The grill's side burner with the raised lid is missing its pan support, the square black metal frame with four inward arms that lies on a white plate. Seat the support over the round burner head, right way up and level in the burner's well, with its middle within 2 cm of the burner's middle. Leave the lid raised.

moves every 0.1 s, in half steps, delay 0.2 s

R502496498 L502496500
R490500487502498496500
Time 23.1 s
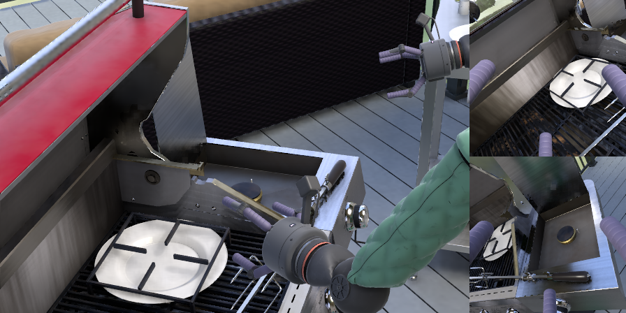C531 R576691644403523506507503600102e660601606 L499677488440513579579497561102e591602435

R470504467503494492500
R447508442506488485500 L502498498
R426512420508482479500
R415514407511478475500
R408514400513476474492
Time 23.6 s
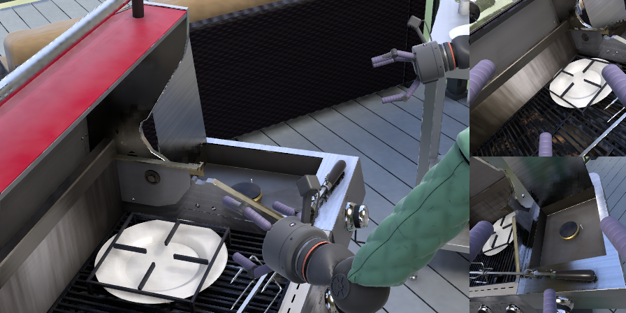C531 R570692638404528503503500600102e659600604 L499677488440513579579497561102e591602435

R405516398517474474500
R405516396517472476486
R403516397519472476500
R403516397521472475491
R403514399523474477500
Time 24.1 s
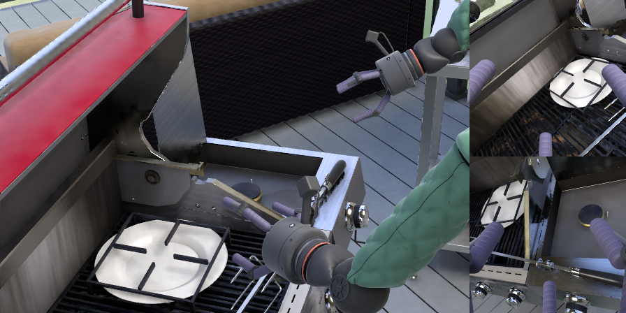C531 R550696618411545490484491598086e653599601 L499677487440513579579497561102e591602435

R403516397525474477491
R403514399526476479500
R403514399528476479492
R404514401528478481500
R404514401530480482492
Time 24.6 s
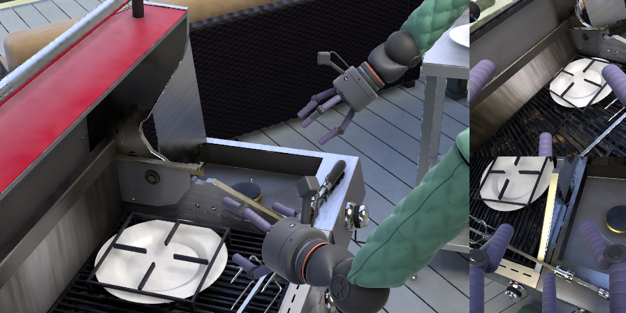C531 R530700597423561484464479591068e640600599 L499677487440513579579497561102e591602435

R404514401530484482500
R402514403530486484491
R402518405530488484500
R400524407530490484492
R401530409530492484500
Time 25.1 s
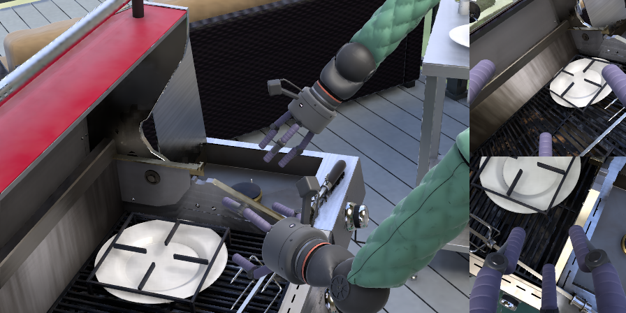C531 R510704577434574489450467580047e618601593 L499677487440513579579497561102e591602435

R399536415530496484492
R400546423529500487500
R399556431529504487500
R403564443527508487500
R410568456523512487500
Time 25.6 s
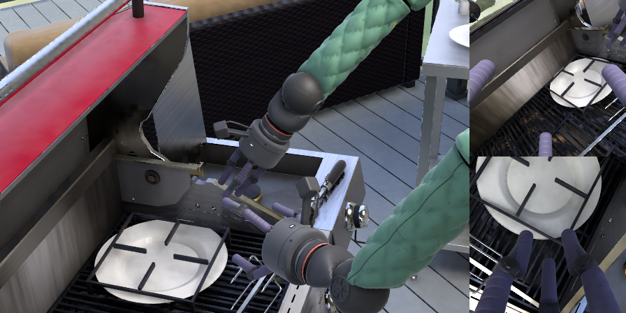C531 R489712559443582503442457570032e595609578 L499677487440513579579496561102e591602435

R424566471519512490500
R440560483515512494500
R459544493510510497500
R478524499506506499500
hold
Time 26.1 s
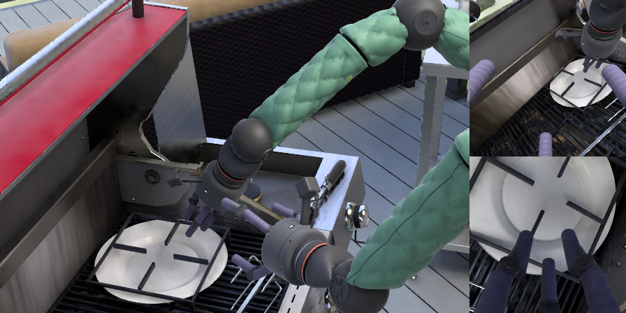C531 R472726551452585519443452567032e576629562 L499677487440513579579496561102e591602435

hold
hold
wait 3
R504496504
R506494503
R506494503
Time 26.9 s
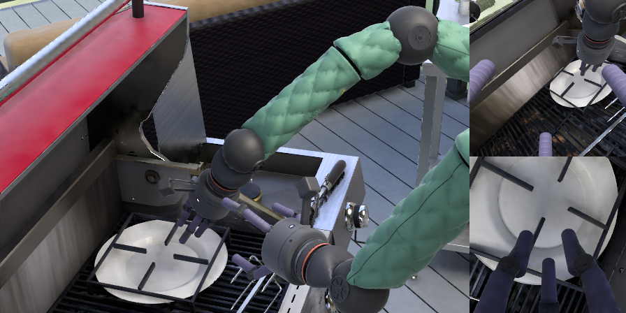C531 R470728551452585522444451567032e573634560 L499677487440513579579496561102e591602435

hold
hold
hold
R499516506
R493538509
R487560512498500502500
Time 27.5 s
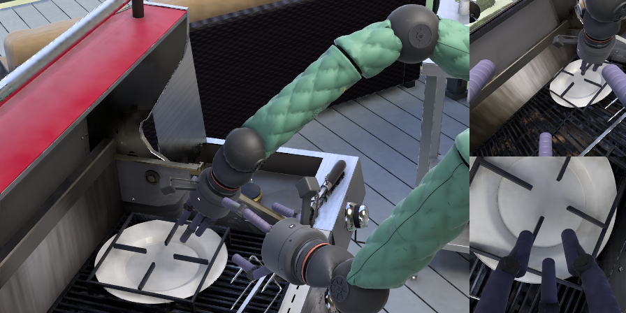C531 R470728551452585522444451567032e574634560 L499677487440513579579496561102e591602435

R484568514
R484568514
R483560512
R487550508
R491540507500498502467
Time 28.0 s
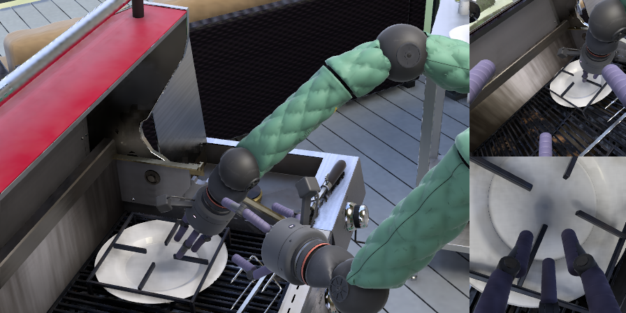C531 R467740553452585521445452568032e570642561 L499677487440513579579496561102e591602435

R496526504
R498514504
R502504502500500500500
hold
hold
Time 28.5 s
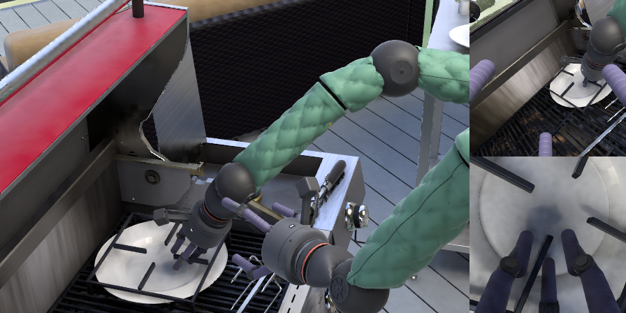C531 R465747554451585521444451567027e568650560 L499677487440513579579496561102e591602435

hold
hold
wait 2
R502482504
R499464506
R495438507
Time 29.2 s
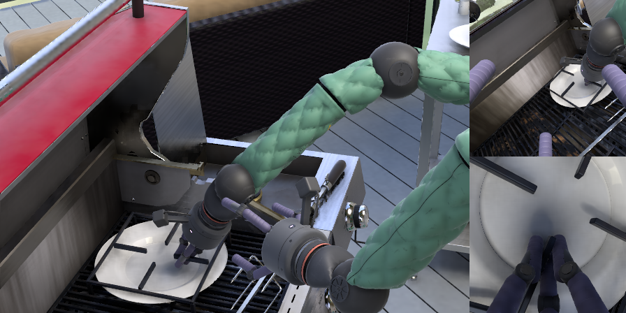C531 R465748554451585521445451568011e567651560 L499677487440513579579496561102e591602435

R489412509
R485394512496498504500
R485386508493500505500
R489386505491500505500
R494396503491500505500
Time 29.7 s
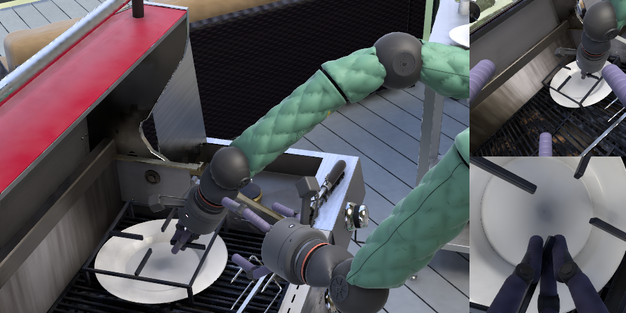C531 R463738555452585521444452568011e569645561 L499677487440513579579496561102e591601435

R500426502
L504496502
R504482500
hold
hold
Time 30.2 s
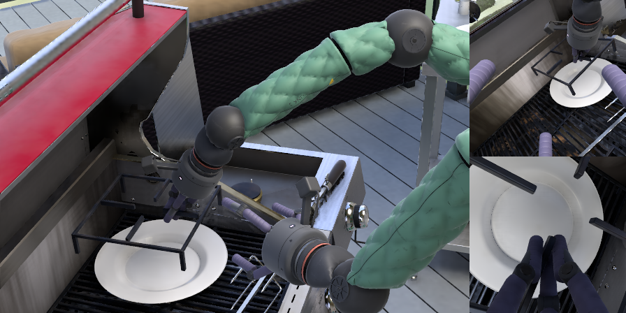C531 R461721556450585516445455570011e572637563 L499677487440513579579496561102e591602435

hold
hold
R522474497500500504500
R543456491
R569430484
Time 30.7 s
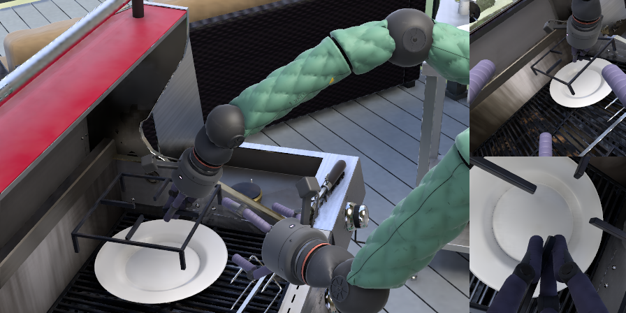C531 R461720555450585516445455570011e572636563 L499677487440513579579496561102e591601435

R590416479
R603406482
R607402485
R611404501
R613408519
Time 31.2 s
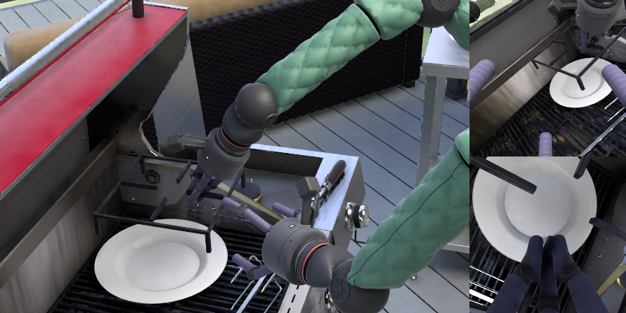C531 R476706552449584516445454570011e582620565 L499677487440513579579496561102e591601435

R610418547
R605430572
R592446598500502500500
R580462615
R568478629
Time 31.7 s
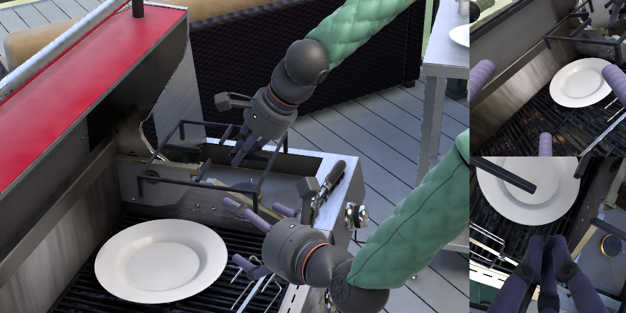C531 R497690559449585516445454570011e602601572 L499677487440513579579496561102e591602435

R558486636
R553492639502502502500
R551492639
R551494639
R549496639
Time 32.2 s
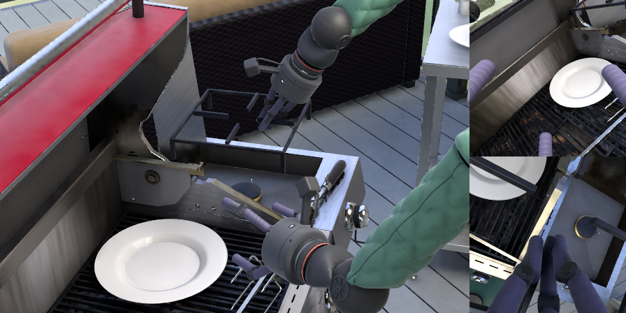C531 R510687585449585516446454570011e617595585 L499677487440513579579496561102e591602435

R545506640
R539518638
R528540632
R516560621
R497586597
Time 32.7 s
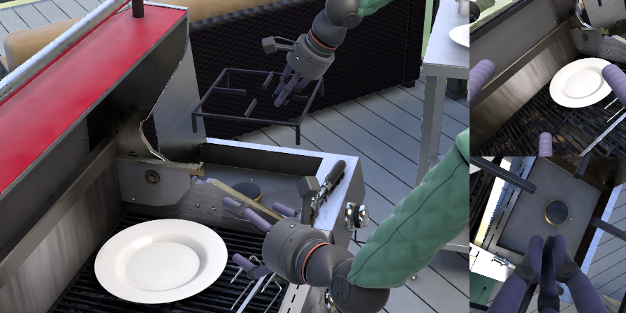C531 R518689613449585516446454570011e626595595 L499677487440513579579497561102e591602435

R482606573
R467620546
R459626529
R455628515
R459628509
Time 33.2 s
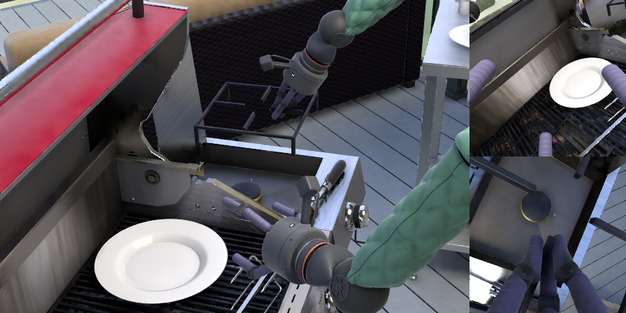C531 R516710630449585516446454570011e618605605 L499677488440513579579497561102e591602435

R466624506
R476618503
R486608500
R494596497
R498582496
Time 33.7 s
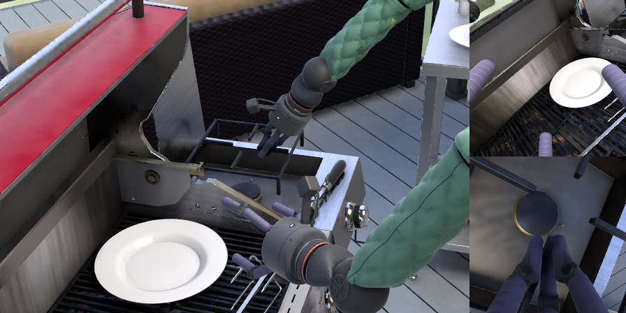C531 R508736633449585517446454570011e603622610 L499677488440513579579497561102e591602435

R502570496
R502556496
R502542498
R502524498
hold
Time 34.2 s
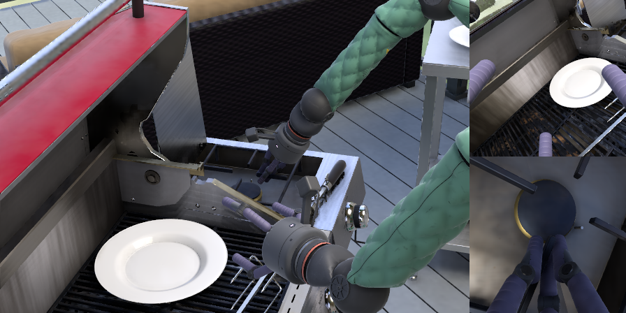C531 R507753633449585517446454570011e598636612 L499677487440513579579497561102e591602435

hold
R502494500
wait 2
R502496500
R502500500
R502504500
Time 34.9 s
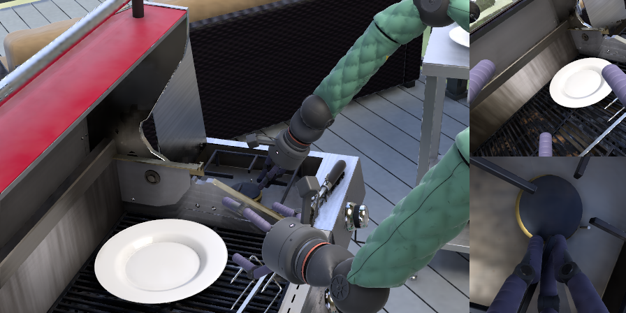C531 R508756633449585517446454570011e597639611 L499677487440513579579497561102e591602435

R502506500
R502508500
R502508500
R502508500
R502510500
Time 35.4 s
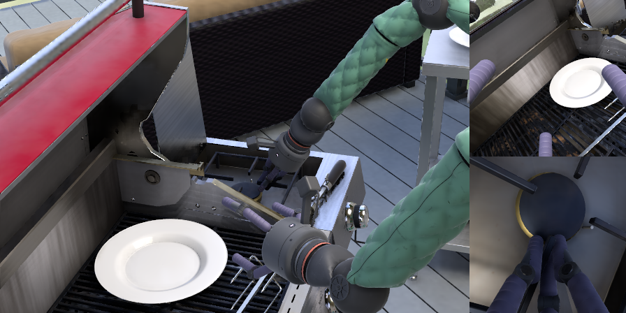C531 R508758633449585517446454570011e597641611 L499677487440513579579497561102e591602435

R504496500500500502500
hold
hold
R502496500
hold
